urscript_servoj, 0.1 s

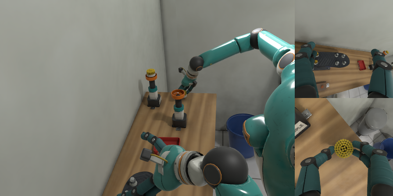R joints 54 85 -55 96 -119 59 -24, 528 -497 837, 38 -23 -89, -50 -87 1, 38, tips 0 -29 146, 12 26 147, -12 26 147. L joints 5 80 52 134 87 -72 145, 416 348 1189, 83 -27 -48, -3 -90 43, 126, tips 0 75 145, 12 -74 147, -12 -74 147. Torso joints 458. Base. Camera 198 722 1650, 34 -76 -55, -93 -34 -11
servoj([0.9381, 1.4789, -0.9638, 1.6837, -2.0819, 1.0311, -0.4141]) # right
rq_move(179) # right
set_thumb([0.000, -0.029, 0.146]) # right
set_index([0.012, 0.026, 0.147]) # right
set_middle([-0.012, 0.026, 0.147]) # right
servoj([0.0800, 1.3893, 0.9162, 2.3442, 1.5137, -1.2528, 2.5300]) # left
rq_move(0) # left
set_thumb([0.000, 0.075, 0.145]) # left
set_index([0.012, -0.074, 0.147]) # left
set_middle([-0.012, -0.074, 0.147]) # left
set_torso([0.458])
set_base([0.000, 0.000, 0.0000])

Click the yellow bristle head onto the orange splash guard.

rq_move(215) # right
set_thumb([0.000, -0.003, 0.136]) # right
set_index([0.012, 0.009, 0.141]) # right
set_middle([-0.012, 0.009, 0.141]) # right
